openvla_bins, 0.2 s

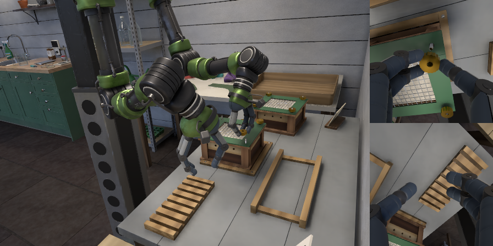R 46 103 660, 11 91 41, -97 18 -14, 39, tips 0 -29 145, 12 28 146, -12 28 146. L 196 26 922, 13 89 43, -75 37 -54, 17, tips 0 18 144, 12 -18 146, -12 -16 145. Base. Camera 565, -10 -91 -40

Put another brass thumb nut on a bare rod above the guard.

128 128 128 128 128 128 80 128 128 128 128 128 128 128 128 128 130 130 127 128 128 128 5 128 128 128 128 128 128 128 128 128 128 128 128
